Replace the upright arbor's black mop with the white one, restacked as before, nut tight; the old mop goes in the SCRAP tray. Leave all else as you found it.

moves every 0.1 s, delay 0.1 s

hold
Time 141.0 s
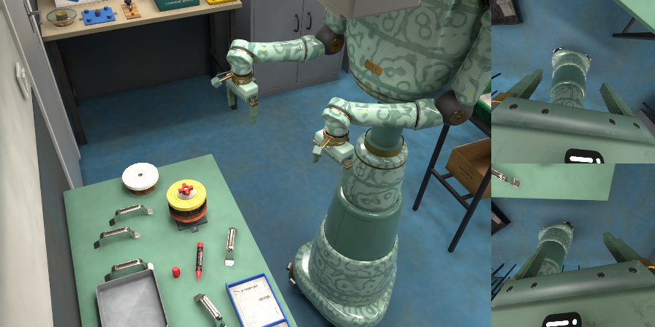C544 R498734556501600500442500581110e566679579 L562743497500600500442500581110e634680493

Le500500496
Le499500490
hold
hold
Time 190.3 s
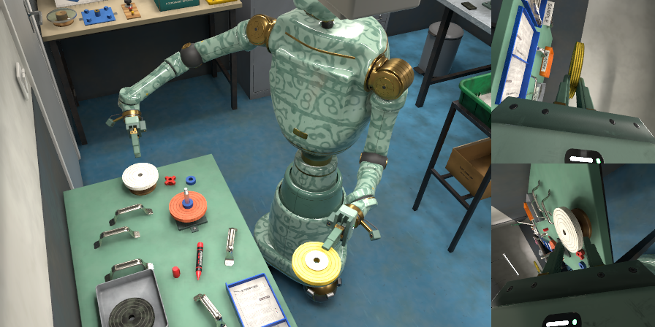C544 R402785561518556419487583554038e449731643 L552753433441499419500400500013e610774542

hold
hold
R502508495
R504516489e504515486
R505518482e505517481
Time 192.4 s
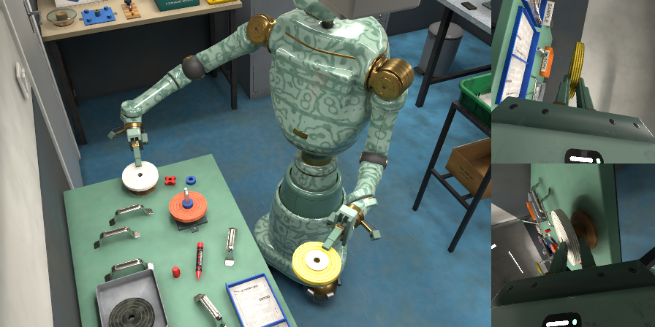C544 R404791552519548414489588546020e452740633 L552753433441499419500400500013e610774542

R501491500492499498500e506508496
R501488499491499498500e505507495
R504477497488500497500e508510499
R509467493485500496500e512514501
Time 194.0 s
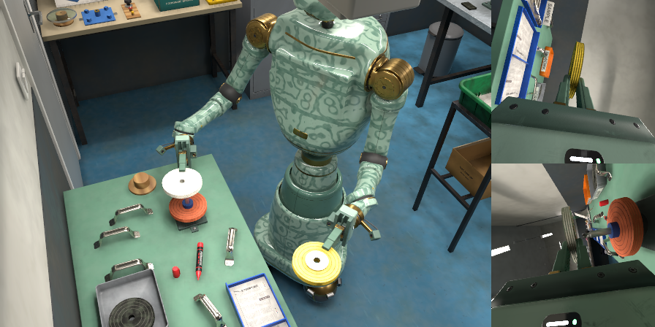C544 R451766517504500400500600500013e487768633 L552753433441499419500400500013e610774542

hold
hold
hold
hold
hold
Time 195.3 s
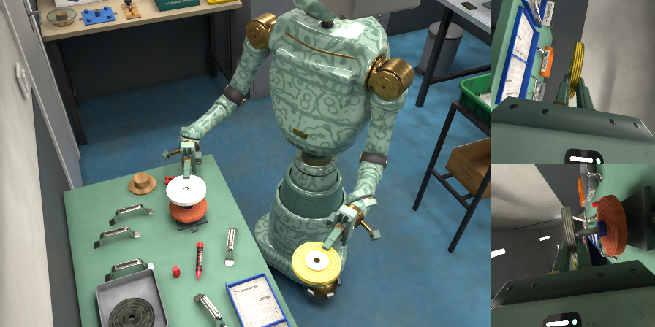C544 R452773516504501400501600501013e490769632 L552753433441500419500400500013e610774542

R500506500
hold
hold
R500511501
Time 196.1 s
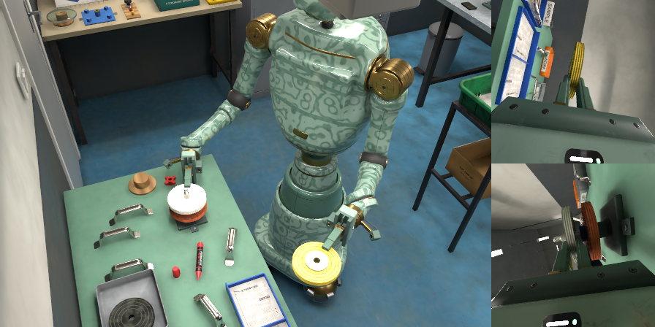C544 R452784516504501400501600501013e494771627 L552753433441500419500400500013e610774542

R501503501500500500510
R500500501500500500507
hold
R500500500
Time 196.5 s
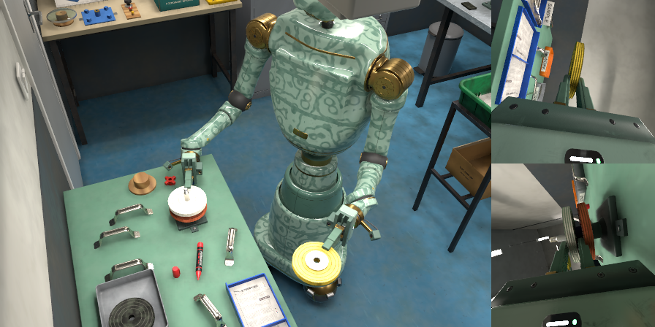C544 R452785516504501400501600501020e495771626 L552753433441499419500400500013e610774542

hold
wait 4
R500499513
R499499525501500501500
R497498527504498503500
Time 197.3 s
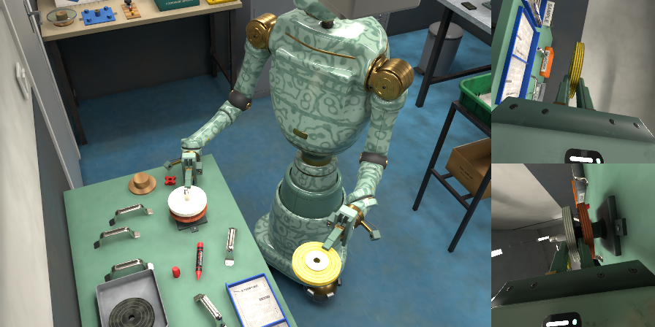C544 R452785518504501400501600501020e495771628 L552753433441500419500400500013e610774542

R494498522509494507536
R491501513515490511500
R489504505519488514500
R487506503521488516500
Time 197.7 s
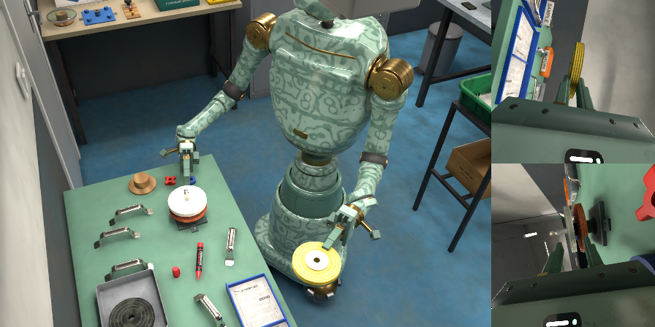C544 R450785528511515402490598514053e486766639 L552753433441499419500400500013e610774542

R488507504521487516500
R490507506522487515500
R493506508523488515500
R497505510522489514500
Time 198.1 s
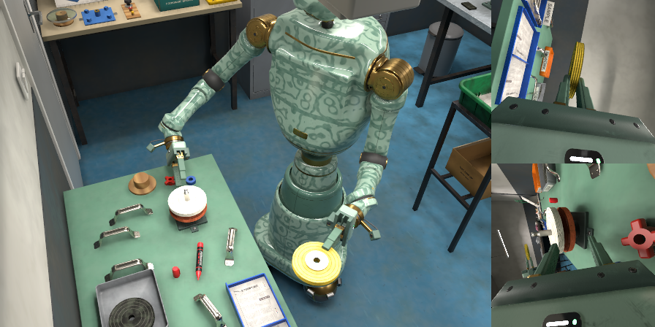C544 R444788529521549416462584540056e467755639 L552753433441499419500400500013e610774542

R500505512523490513500
R503505513524490512500
R506504514523490512500
R509504516523491511500
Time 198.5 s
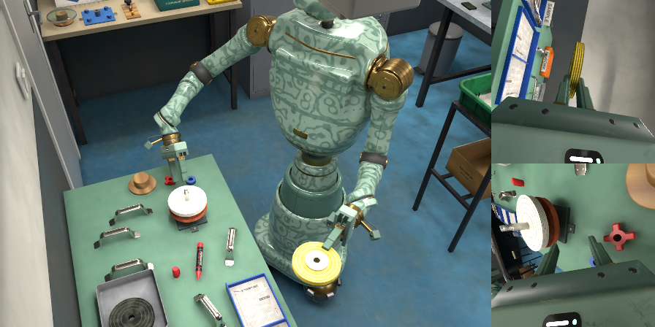C544 R444791535519582446437552558056e455743633 L552753433441499419500400500013e610774542

R511503517524492511500
R511502517525492511500
R510501516524492510500
R509501513520493509500
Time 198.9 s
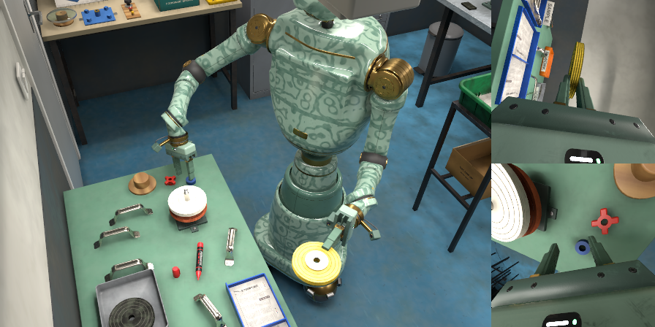C544 R448792543507598481424518562056e451738624 L552753433441499419500400500013e610774542

R508500510515494506500
R505500506508497503500
R502500502503499501500
hold
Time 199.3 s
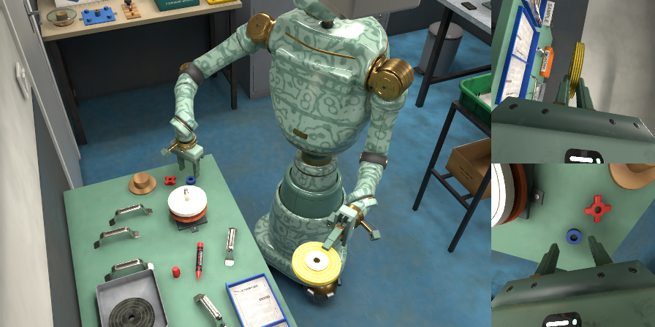C544 R450792546500600499419500558056e450737619 L552753433441499419500400500013e610774542

hold
hold
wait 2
R501512501
R501524502
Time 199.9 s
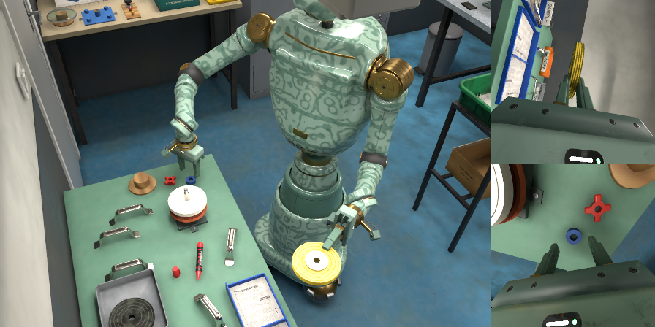C544 R450792546500600500419500558056e450737618 L552753433441499419500400500013e610774542

R501527502
R501522501
R501512500e506509500
R500503500
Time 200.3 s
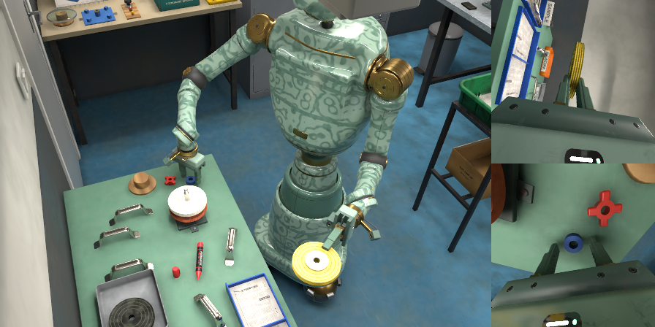C544 R451803547500600500419500558056e453741619 L552753433441500419500400500013e610774542

hold
R500499501500500500460
R500500501500500500460
R500500500500500500461
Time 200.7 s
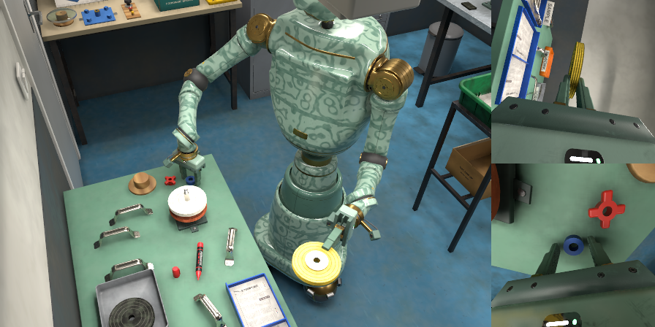C544 R451804547500600500419500558038e454743619 L552753433441499419500400500013e610774542

hold
hold
hold
R501478494500496500500
R501457486500491500500
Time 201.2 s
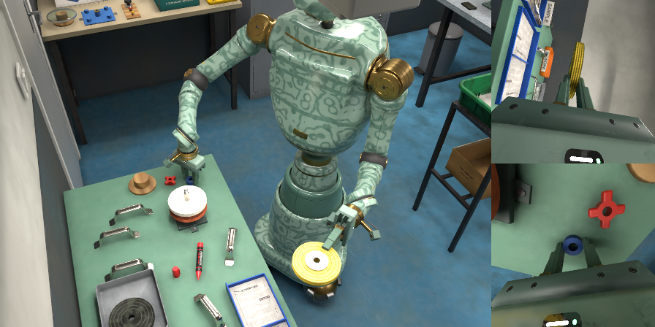C544 R451800546500600500417500556034e453741618 L552753433441500419500400500013e610774542

R502454473500484500500
R503460461500477500500
R502464455500473500500
R502466454500472501500
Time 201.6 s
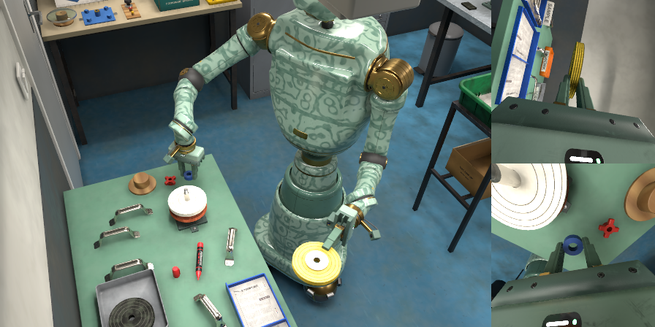C544 R451782530501600500404501527034e452734602 L552753433441500419500400500013e610774542

R503468453500471501500
R503470452499471501500
R503476459499476501500
R502483470499482501500
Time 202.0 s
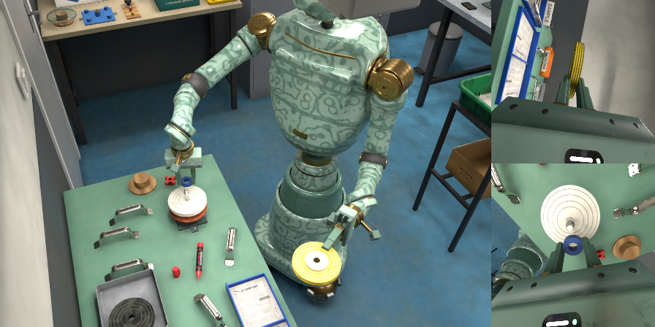C544 R452771512501600500401501489034e456727585 L552753433441500419500400500013e610774542

R503490482499489500500
R501498493
hold
hold
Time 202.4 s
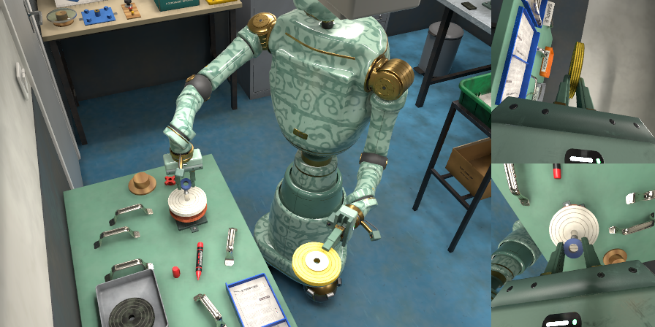C544 R453767505500600501403500476032e461723576 L552753433441500419500400500013e610774542

hold
hold
hold
R500499500494500498500
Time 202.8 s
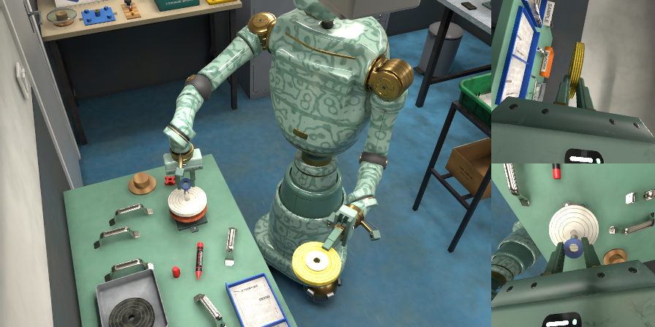C544 R453768506500600500403500476032e461723577 L552753433441500419500400500013e610774542

R500499499487500497500
R499499499481500495500
R499498499478500493500e493527534
R500497499480500494500
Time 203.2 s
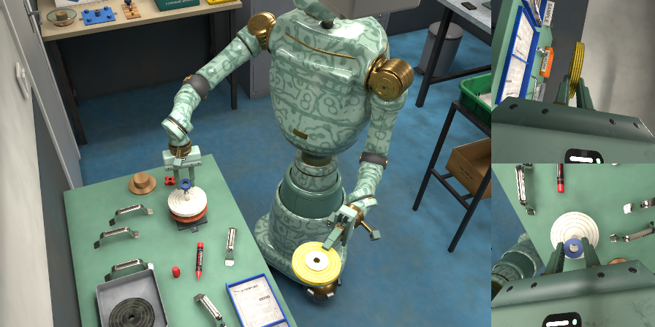C544 R453767505506598479403501476032e457728585 L552753433441499420500400500013e610774542

R500498499485500496500
R500499499492500498500
hold
hold
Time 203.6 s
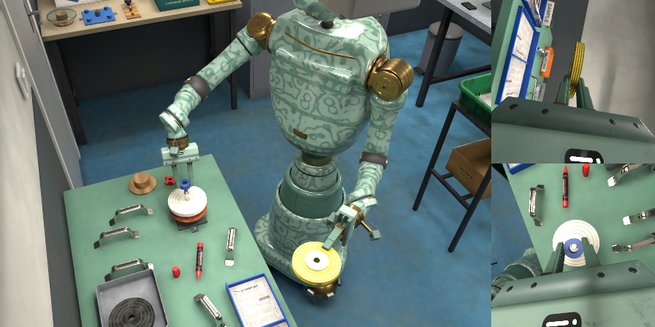C544 R452767504511592461403501476032e456736594 L552753433441500419500400500013e610774542

R501500501500500500500
hold
hold
R500499500
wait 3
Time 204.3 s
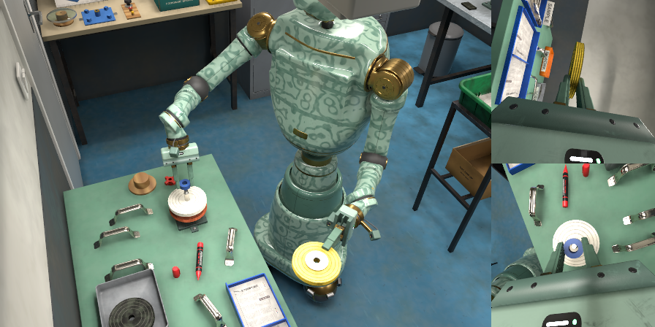C544 R452767505511592461403501476032e456736594 L552753433441500419500400500013e610774542

R501502500
R501505499
R501508500
R501511501
R500513501
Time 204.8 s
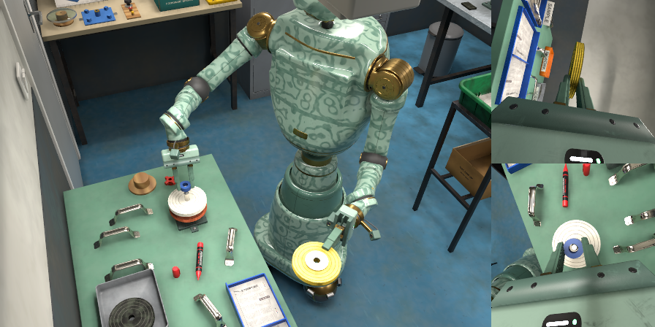C544 R453770504511592461403501476032e457738595 L552753433441500419500400500013e610774542

R500514500
R500515500
R500517500
R500517500
